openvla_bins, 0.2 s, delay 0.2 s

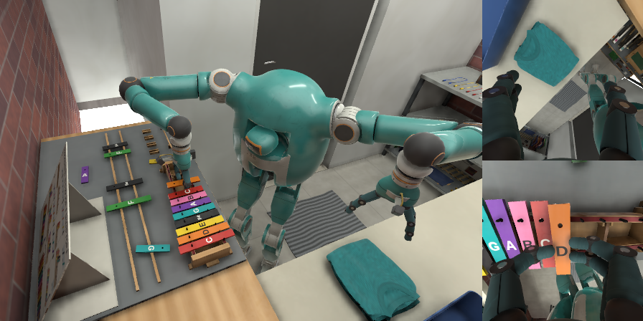R -207 77 1018, -8 76 64, -42 -61 67, 19, tips 0 -19 130, 12 16 130, -12 16 131. L 356 155 733, -8 76 65, -89 -35 30, 126, tips 0 75 145, 12 -74 147, -12 -74 147. Base. Camera 1646, 8 -76 -65

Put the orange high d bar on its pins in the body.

127 130 130 129 130 125 8 128 128 128 128 128 128 128 128 128 128 128 128 128 128 128 255 128 128 128 128 128 128 128 128 128 128 128 128
